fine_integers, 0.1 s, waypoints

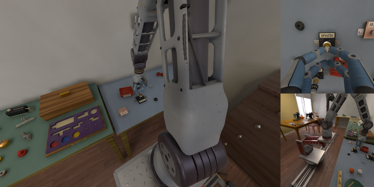R 743 -102 83, 0 0 -100, 0 100 0, 9, tips 18 -13 146, 18 13 146, -18 7 143, -18 -5 143. Base. Head -31 45. Camera 306 149 549, 61 -36 -71, -51 -86 0
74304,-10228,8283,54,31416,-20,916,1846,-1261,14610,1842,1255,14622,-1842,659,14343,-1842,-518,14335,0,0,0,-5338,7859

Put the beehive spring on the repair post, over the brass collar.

74305,-10226,7851,-13,31356,18,0,1845,-265,14202,1842,-302,13981,-1842,-130,14005,-1842,243,13964,-6,-48,0,-5351,7838
